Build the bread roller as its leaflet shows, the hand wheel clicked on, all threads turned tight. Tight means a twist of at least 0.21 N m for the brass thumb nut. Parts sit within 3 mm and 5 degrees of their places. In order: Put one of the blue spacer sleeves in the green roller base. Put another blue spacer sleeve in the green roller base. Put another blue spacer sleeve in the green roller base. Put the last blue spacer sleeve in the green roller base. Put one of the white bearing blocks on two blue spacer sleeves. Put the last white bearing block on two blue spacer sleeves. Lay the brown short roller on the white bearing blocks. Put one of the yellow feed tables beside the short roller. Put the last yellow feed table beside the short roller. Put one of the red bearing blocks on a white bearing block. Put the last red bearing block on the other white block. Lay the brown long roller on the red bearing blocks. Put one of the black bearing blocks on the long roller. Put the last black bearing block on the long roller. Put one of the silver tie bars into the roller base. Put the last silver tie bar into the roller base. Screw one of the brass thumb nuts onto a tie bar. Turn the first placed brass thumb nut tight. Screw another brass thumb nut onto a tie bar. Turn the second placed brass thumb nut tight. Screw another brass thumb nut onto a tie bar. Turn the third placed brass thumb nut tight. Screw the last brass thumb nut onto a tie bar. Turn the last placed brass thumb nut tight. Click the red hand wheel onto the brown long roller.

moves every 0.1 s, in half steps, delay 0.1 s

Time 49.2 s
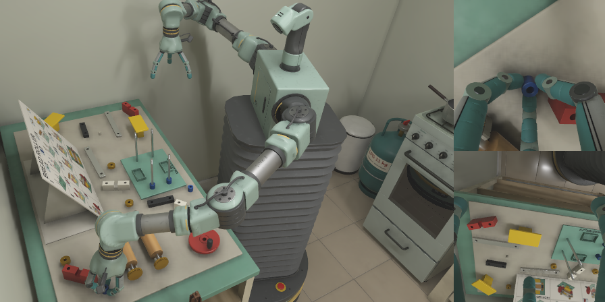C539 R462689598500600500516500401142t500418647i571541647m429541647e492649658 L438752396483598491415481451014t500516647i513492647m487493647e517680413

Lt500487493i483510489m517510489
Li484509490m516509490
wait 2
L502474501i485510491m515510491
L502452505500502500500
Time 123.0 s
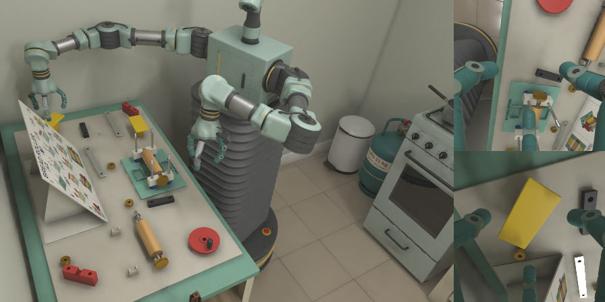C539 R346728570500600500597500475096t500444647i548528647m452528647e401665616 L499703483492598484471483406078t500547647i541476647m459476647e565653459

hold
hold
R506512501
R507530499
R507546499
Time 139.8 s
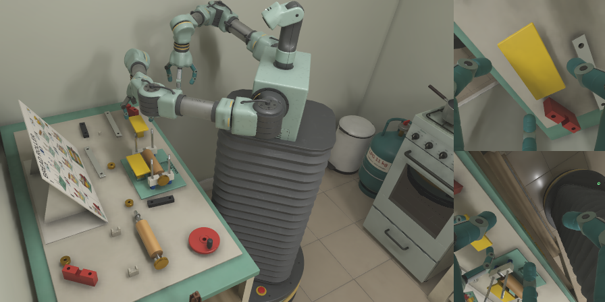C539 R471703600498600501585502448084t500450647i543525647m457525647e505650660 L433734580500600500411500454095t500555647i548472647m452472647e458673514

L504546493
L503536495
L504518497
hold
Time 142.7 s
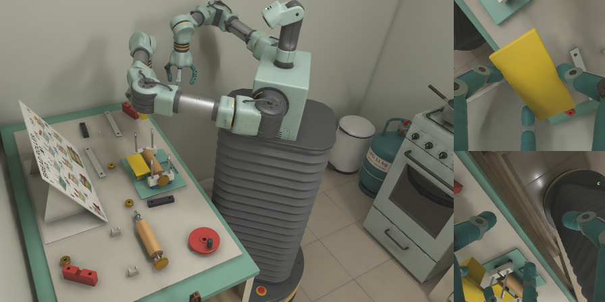C539 R471703600499600501585502448084t500450647i543525647m457525647e505650660 L443701565499600500411500454065t500543647i534479647m467479647e456653497

L551414423
L562450406
L568494395498500499500
L568530395
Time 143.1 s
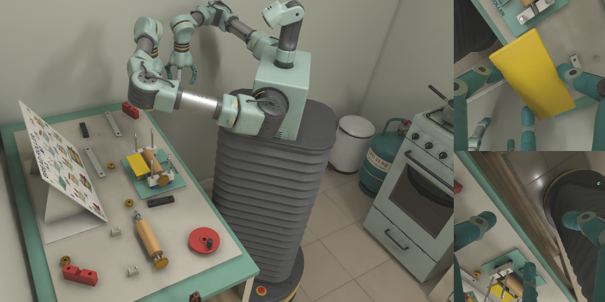C539 R471703600498600501585502448084t500450647i543525647m457525647e505650660 L453690550499600500412500453065t500543647i534479647m467479647e457647481

L563564404498498499500
L558582415
L551590423
L547586430
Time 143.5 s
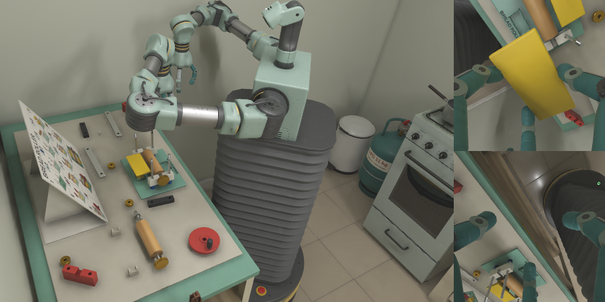C539 R471703599498600501585502448084t500450647i543525647m457525647e505650660 L463704534500600500412500452065t500543647i534479647m467479647e459658466

L536574449
L523556469e509554473
L511532488e504536488
L506514497498500499500e500518500
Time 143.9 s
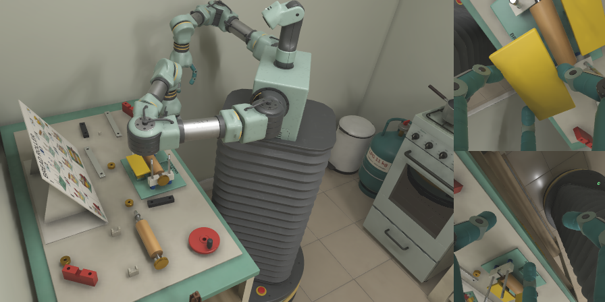C539 R471703599498600501585502448084t500450647i543525647m457525647e505650660 L467715527500600500412500452065t500543647i534479647m467479647e461668459

Le499502502
hold
hold
L503518499500498500500
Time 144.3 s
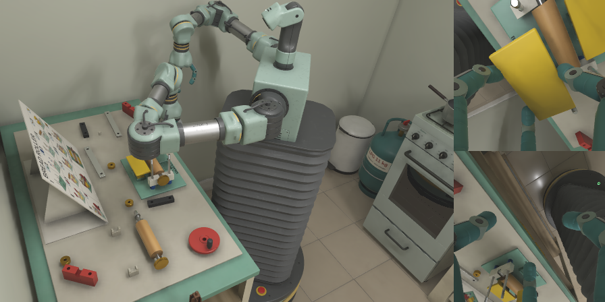C539 R471703599498600501585502448084t500450647i543525647m457525647e505650660 L468716527500600499412500452065t500543647i534479647m467479647e461668459

L503544499
L503570499
L503582499
L503576499
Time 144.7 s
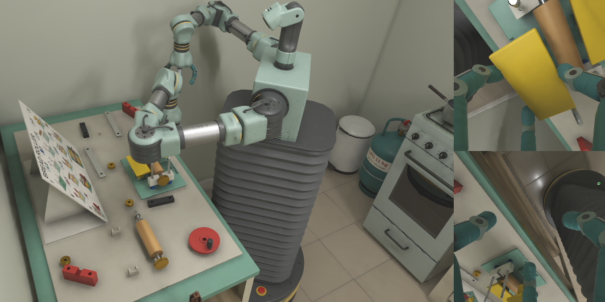C539 R471703599498600501585502448084t500450647i543525647m457525647e505650660 L468725527501600499413500451065t500543647i534479647m467479647e461675458

L503558499
L503532499
hold
hold
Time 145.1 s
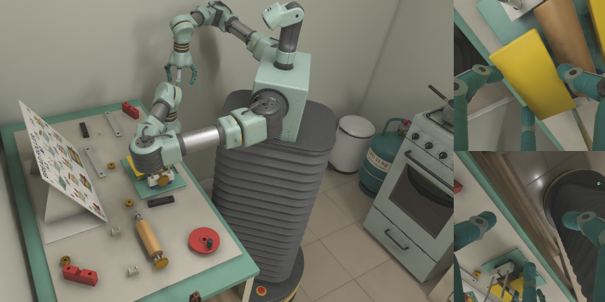C539 R471703599499600501585502448084t500450647i543525647m457525647e505650660 L468735527501600499413500451065t500543647i534479647m467479647e462681458

hold
hold
L502502501
L502506501
L503510499
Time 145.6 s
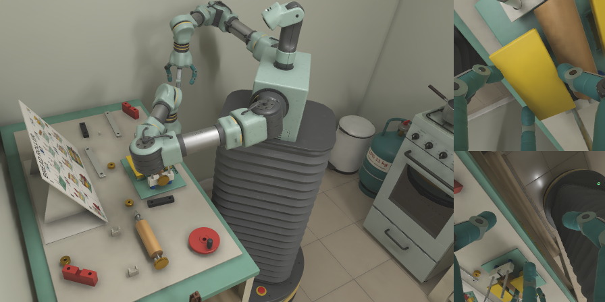C539 R471703599498600501585502448084t500450647i543525647m457525647e505650660 L468736527500600499413500451065t500543647i534479647m467479647e462681458

L503510499
hold
hold
hold
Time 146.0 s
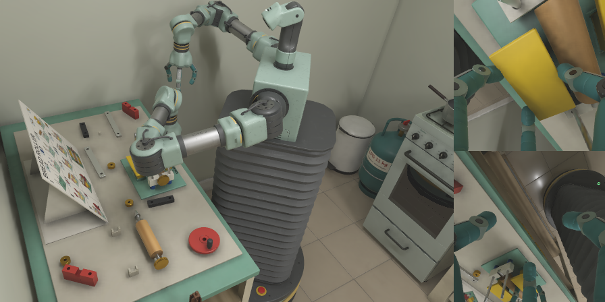C539 R471703599498600501585502448084t500450647i543525647m457525647e505650660 L468737527500600499413500451065t500543647i534479647m467479647e463682458

Lt500507500i510494500m490494500
Lt500512500i513492501m487492501
Lt500516499i513492501m487492501
Lt500516498i513493499m487493499
Li504498499m494497499
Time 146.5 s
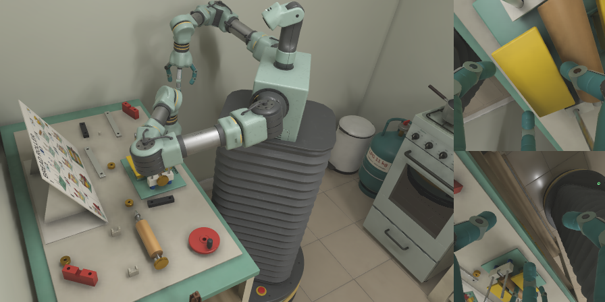C539 R471703599498600501585502448084t500450647i543525647m457525647e505650660 L468737527500600499413500451092t500551646i547470648m453471648e463682458

Lt500510500i500500499m498499499
L497504496t500504502i497502500m502501500
Lt500503502
hold
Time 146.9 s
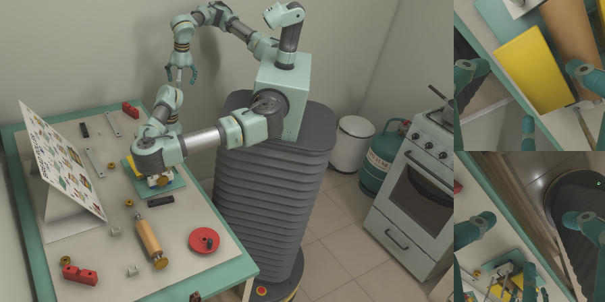C539 R471703600498600501585502448084t500450647i543525647m457525647e505650660 L468736527499600499413499451094t500552646i548471647m451470647e462682458

hold
hold
hold
L501486498t500499500i497503500m503504500
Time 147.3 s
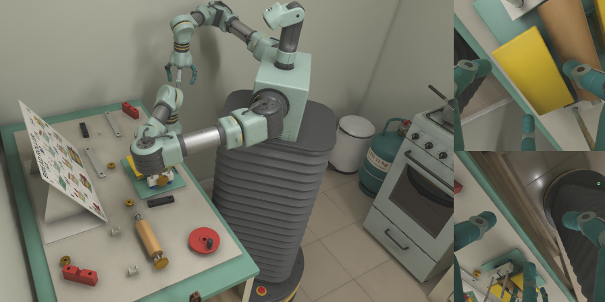C539 R471703599498600501585502448084t500450647i543525647m457525647e505650660 L468736527499600499413499451092t500551647i547471647m452470647e462682458

L501466498
L501438498i497503500m503503500
L503420499t500498500i498502500m503502500
L504412500t500490499i488508498m512507498
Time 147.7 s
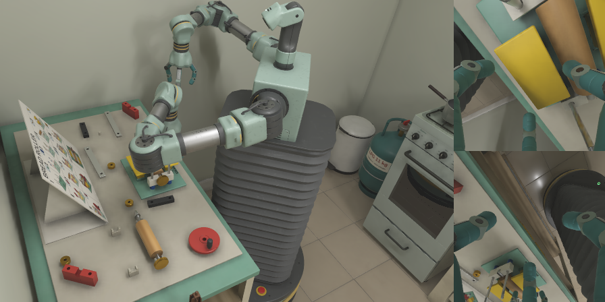C539 R471703599499600501585502448084t500450647i543525647m457525647e505650660 L468730527500600499413500451086t500550647i544474647m455474647e462676458

L504414502t500497500i496502500m504502500
L502428501t500503500i502499500m498499500
L501448498
L503470499m497498500
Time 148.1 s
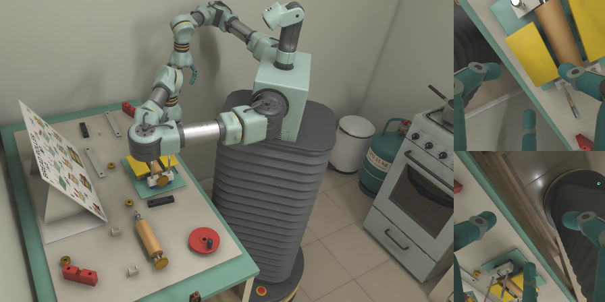C539 R471703599498600501585502448084t500450647i543525647m457525647e505650660 L468716527500600499413500451079t500548646i540476647m459476647e461668459

hold
hold
hold
L491496478500496500500t500496500i496502500m504502500
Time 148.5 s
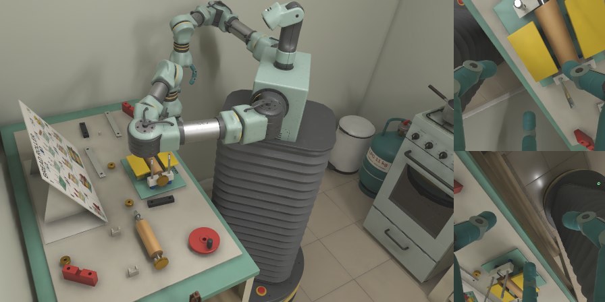C539 R471703599498600501585502448084t500450647i543525647m457525647e505650660 L468713527500600499413500451083t500550646i543475647m457475647e461666459

L482494452500490500500t500488500i490506500m510506500
L468490418500484500500t500488500i490506500m510506500
L461488397500480500500t500496500i497502500m503502500
L455486382500478500500t500495499i492504498m508505498
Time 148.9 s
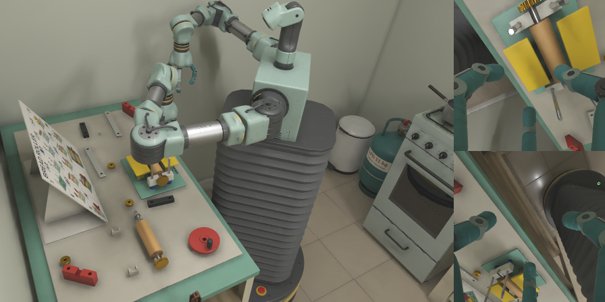C539 R471703599498600501585502448084t500450647i543525647m457525647e505650660 L463712515501600499417500444063t500539647i534480647m466480647e466665446

L453486377500478500500t500497500i497502500m503502500
L453486377500476500500t500495499i494504499m506503499
L453486377499476502500t500488497i486508496m513508496
L452488379499476502500t500497500i496502500m504502500
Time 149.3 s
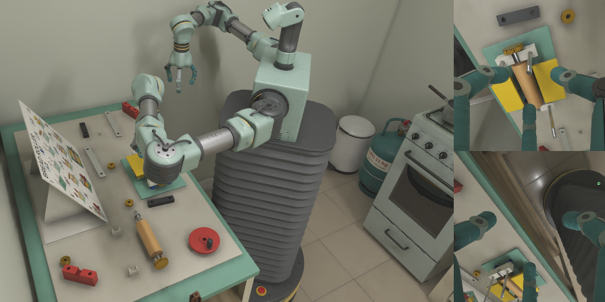C539 R471703599498600501585502448084t500450647i543525647m457525647e505650660 L454710493501600500426501433046t500532645i526485645m473484645e479663429

L452490379499476502500t500503502i504498502m496498502
L452494379500476500500t500506502
L452496379500476500500i505497501
L452500379499476502500
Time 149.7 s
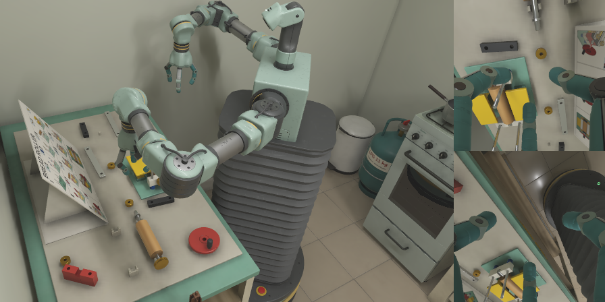C539 R471703599498600501585502448084t500450647i543525647m457525647e505650660 L444710468501600501439501421053t500535647i530483647m470483647e491663418

L452502379497476501500
L454510380497476501500
L454518380497476501500
L455528382499476502500
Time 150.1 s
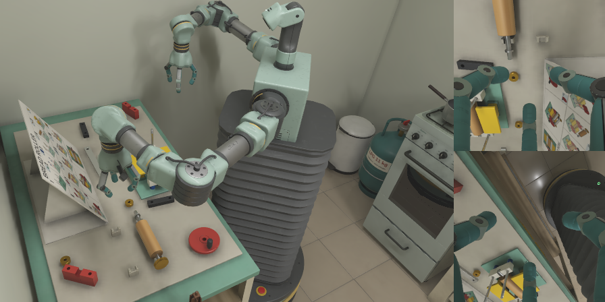C539 R471703599498600501585502448084t500450647i543525647m457525647e505650660 L436711449501600500449501414054t500535647i530483647m470483647e497663414

L456536385499476502500
L457542388499476502500
L456548389497478501500
L458550390497478501500
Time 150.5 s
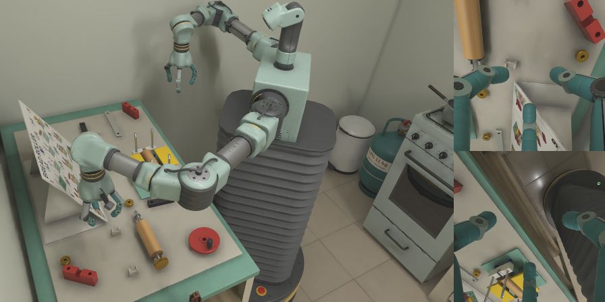C539 R471703599498600501585502448084t500450647i543525647m457525647e505650660 L428719427501600501463501407054t500535647i530483647m470483647e497665413

L459552393499478502500
L460556398499478502500
L465558412499480502500
L477556441497486501500
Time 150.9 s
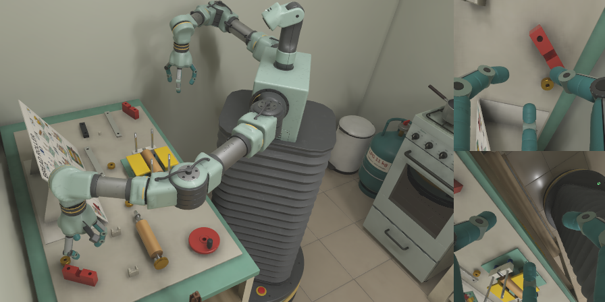C539 R471703599498600501585502448084t500450647i543525647m457525647e505650660 L420731407501600501477501403054t500535647i530483647m470483647e490669418

L490548472
L498530495
hold
hold
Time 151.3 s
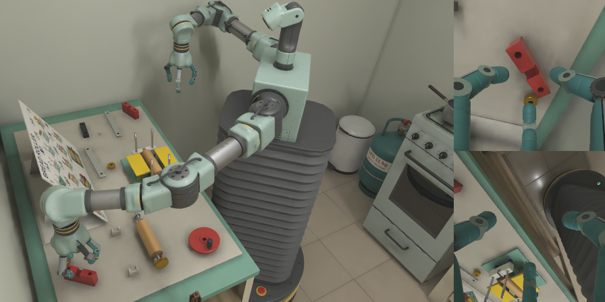C539 R471703599499600501585502448084t500450647i543525647m457525647e505650660 L419737405501600500478500402054t500535647i530483647m470483647e488672421

hold
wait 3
L503496504
L503494506
hold
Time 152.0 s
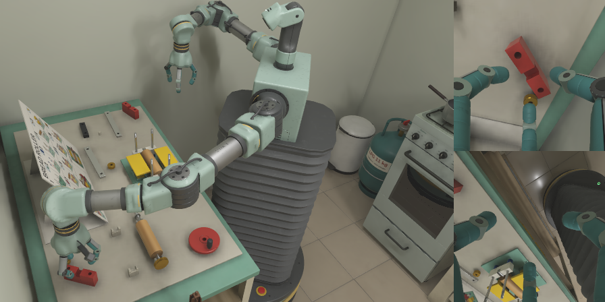C539 R471703599499600501585502448084t500450647i543525647m457525647e505650660 L419737405501600500478500402054t500535647i530483647m470483647e488672421

hold
hold
L504514502
L505532503501498503500
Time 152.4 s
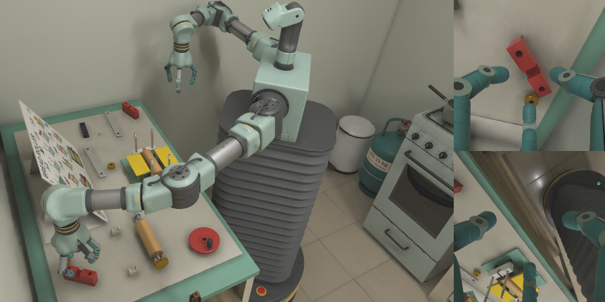C539 R471703599499600501585502448084t500450647i543525647m457525647e505650660 L419737405501600500478500402054t500535647i530483647m470483647e488672421

L505548503
L505552503
L504546502
L504534502
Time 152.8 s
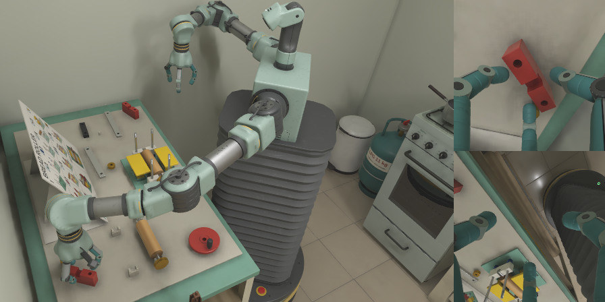C539 R471703599499600501585502448084t500450647i543525647m457525647e505650660 L419747405500600500479500402054t500535647i530483647m470483647e488677421

L504518502
hold
hold
hold
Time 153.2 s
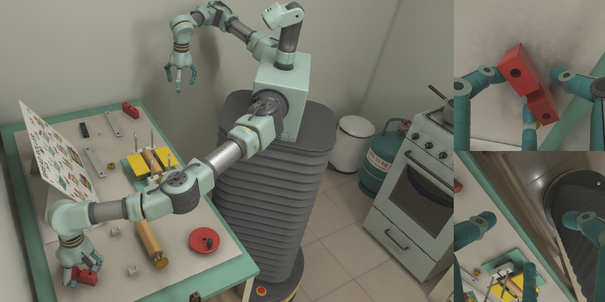C539 R471703599498600501585502448084t500450647i543525647m457525647e505650660 L419749405500600500479500402054t500535647i530483647m470483647e488678421

hold
Lt500492501i495503501m505503501
hold
Lt500491501i494503501m506503501
Lt500490499i493504500m507504500
Li493504499m508504499
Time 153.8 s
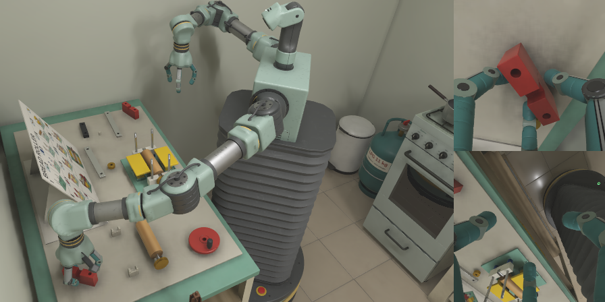C539 R471703599499600501585502448084t500450647i543525647m457525647e505650660 L419749405500600500479500402040t500526648i525485648m475485648e488678421

Li493504499m508504499
Lt500494499i492505499m508506498
Lt500491498i493506498m508507497
Lt500489497i492508497m509509496
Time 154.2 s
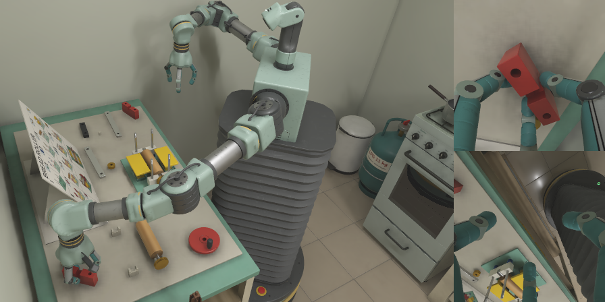C539 R471703599499600501585502448084t500450647i543525647m457525647e505650660 L419749405500600500479500402027t500522648i518488648m482488648e488678421

Lt500487495i491510495m509510495
Lt500485493i492511495m508511495
Lt500483491i493511495m507512495
hold
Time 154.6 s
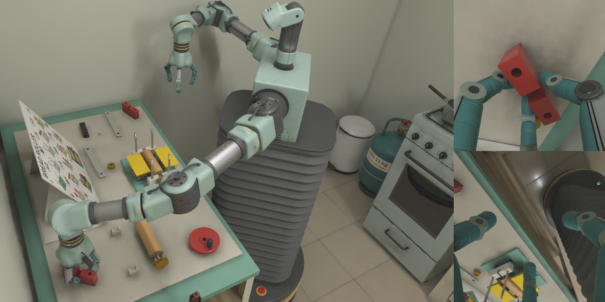C539 R471703599499600501585502448084t500450647i543525647m457525647e505650660 L419749405500600500479500402025t500521648i517489647m483489647e488678421

L503492504
L503472504
L504448509500504500500
L509422530500522500500
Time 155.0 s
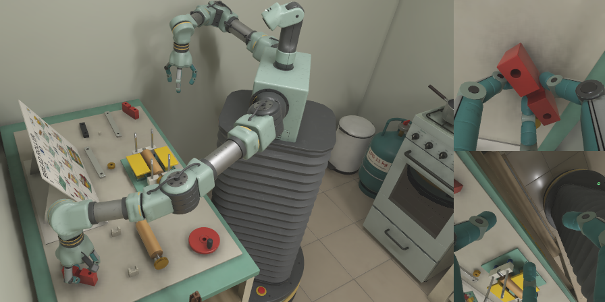C539 R471703599499600501585502448084t500450647i543525647m457525647e505650660 L419746406500600500479500402025t500521647i517489647m483489647e488677421

L514408555500540500500
L519404580500556500500
L522408592500562500500
L524426607500566500500
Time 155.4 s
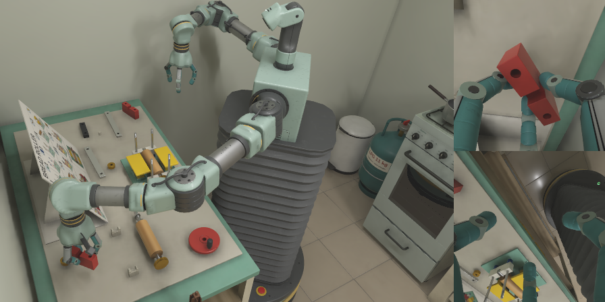C539 R471703599499600501585502448084t500450647i543525647m457525647e505650660 L422730417499600500451500413025t500521647i517489647m483489647e493669416

L525444617502568501500
L528464625502568501500
L529476627502566501500e486488509
L530484630500564500500e474490516
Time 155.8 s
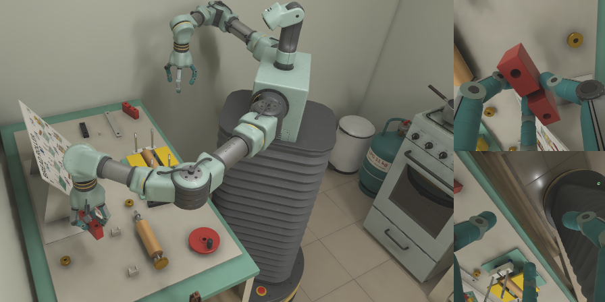C539 R471703599499600501585502448084t500450647i543525647m457525647e505650660 L426723439499600500420499441025t500521647i517489647m483489647e494666416

L529484632500564500500e469492525
L529486632500564500500e460494533
L529484632502564501500
L529484632502564501500
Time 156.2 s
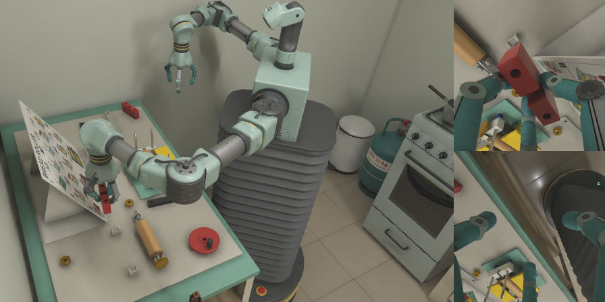C539 R471703599499600501585502448084t500450647i543525647m457525647e505650660 L430721459499600500404499472025t500521647i517489647m483489647e488665420

L529484632502564501500
L528480629500564500500
L528476629500564500500
L528472629500564500500
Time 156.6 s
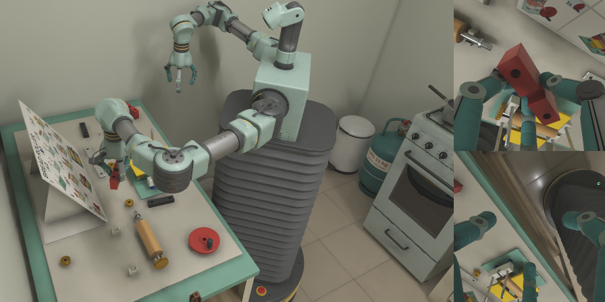C539 R471703599499600501585502448084t500450647i543525647m457525647e505650660 L434718483499600501401499512025t500521647i517489647m483489647e479663429

L528470629502564501500
L529466627502564501500
L529464627502564501500
L528462625500564500500
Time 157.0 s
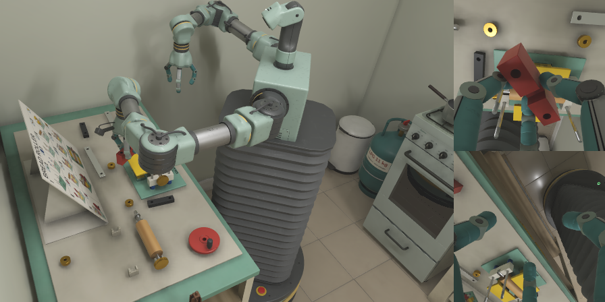C539 R471703599499600501585502448084t500450647i543525647m457525647e505650660 L439713509499600502416498554025t500521647i517489647m483489647e468659443

L528462625499564502500
L527464622499562502500
L525470612501556503500
L518494579502540501500
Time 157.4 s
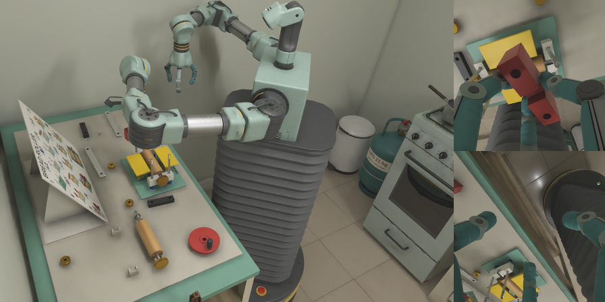C539 R471703599499600501585502448084t500450647i543525647m457525647e505650660 L443707531499600501443498582025t500521647i517489647m483489647e461653462

L510518541502522501500
L505524512
hold
hold
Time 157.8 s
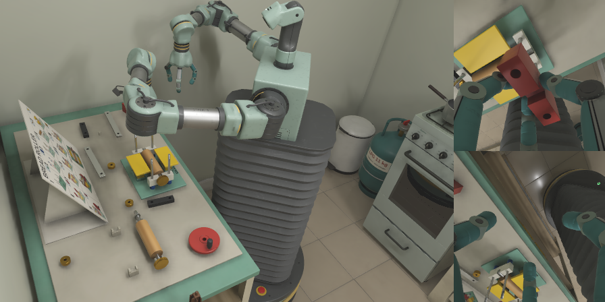C539 R471703599498600501585502448084t500450647i543525647m457525647e505650660 L444710536499600502451498587025t500521647i517489647m483489647e459655466

L503498499
hold
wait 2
L502498496
L503498495
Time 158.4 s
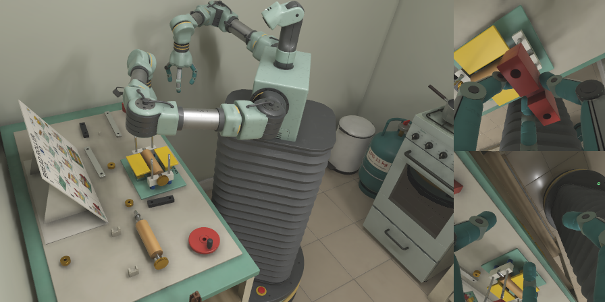C539 R471703599498600501585502448084t500450647i543525647m457525647e505650660 L444710536499600502451498587025t500521647i517489647m483489647e459655466

hold
hold
hold
L503498499
L501502498498500499500
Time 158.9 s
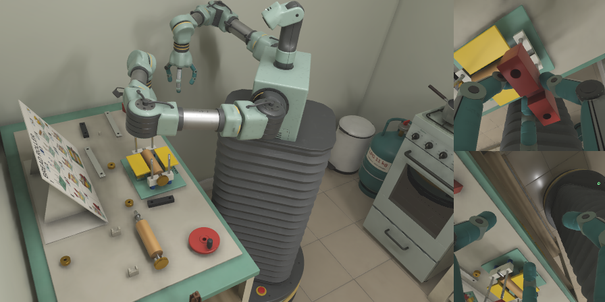C539 R471703599498600501585502448084t500450647i543525647m457525647e505650660 L445710536499600502451498587025t500521647i517489647m483489647e459655466

L502506496496500498500
L502508496496500495500
L502508496
L502510496
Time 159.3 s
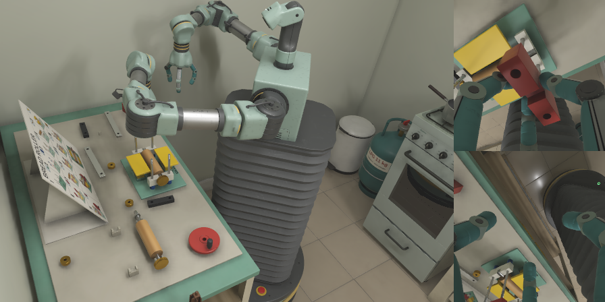C539 R471703599498600501585502448084t500450647i543525647m457525647e505650660 L444712535501600500451501587025t500521647i517489647m483489647e459655466

L501510498
L503510499
L503508499
L503510499
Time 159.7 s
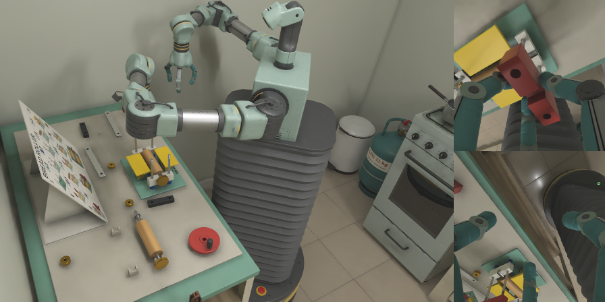C539 R471703599498600501585502448084t500450647i543525647m457525647e505650660 L444714535501600500451500587025t500521647i517489647m483489647e459657466

L503510499
L503510499
L503510499
L503510499
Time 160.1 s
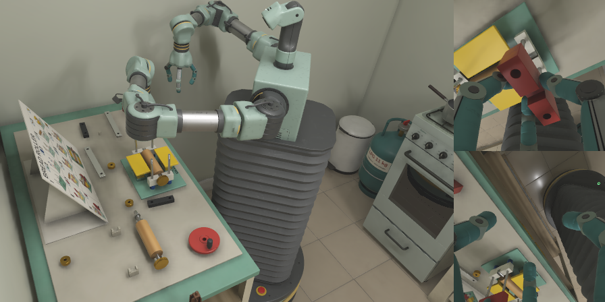C539 R471703599498600501585502448084t500450647i543525647m457525647e505650660 L444717535501600500451501587025t500521647i517489647m483489647e459658466

L503510499
L503508499
L503508499
hold
